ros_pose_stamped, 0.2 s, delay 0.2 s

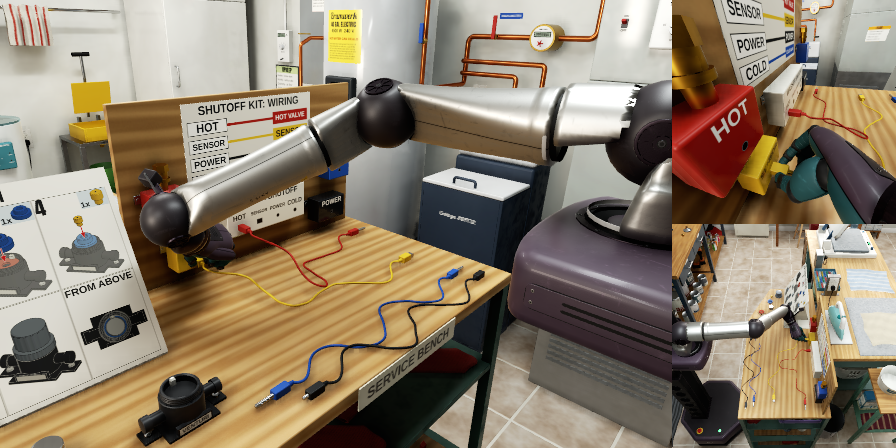R 710 207 63, 63 -1 -78, -1 -100 1, 1, tips 13 38 123, 15 62 126, 7 45 63, -10 43 56, -22 42 51. Base. Camera -40 624 467, 64 -68 -37, -72 -69 2
pose: {position: {x: 0.7098, y: 0.2065, z: 0.0630}, orientation: {x: 0.943, y: 0.000, z: 0.332, w: 0.007}}
gripper: {position: 0.0008}
thumb: {thumb_x: 0.0130, thumb_y: 0.0378, thumb_z: 0.1233}
index: {index_x: 0.0152, index_y: 0.0622, index_z: 0.1256}
middle: {middle_x: 0.0070, middle_y: 0.0450, middle_z: 0.0630}
ring: {ring_x: -0.0099, ring_y: 0.0430, ring_z: 0.0562}
little: {little_x: -0.0217, little_y: 0.0416, little_z: 0.0509}
base: {forward: 0.0000, left: 0.0000, turn_left: 0.000}

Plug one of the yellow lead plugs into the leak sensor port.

pose: {position: {x: 0.7067, y: 0.2035, z: 0.0624}, orientation: {x: 0.942, y: 0.004, z: 0.336, w: 0.004}}
gripper: {position: 0.0000}
thumb: {thumb_x: 0.0189, thumb_y: 0.0632, thumb_z: 0.1120}
index: {index_x: 0.0214, index_y: 0.0320, index_z: 0.1122}
middle: {middle_x: 0.0069, middle_y: 0.0451, middle_z: 0.0630}
ring: {ring_x: -0.0101, ring_y: 0.0424, ring_z: 0.0559}
little: {little_x: -0.0213, little_y: 0.0413, little_z: 0.0512}
base: {forward: 0.0002, left: 0.0001, turn_left: 0.000}
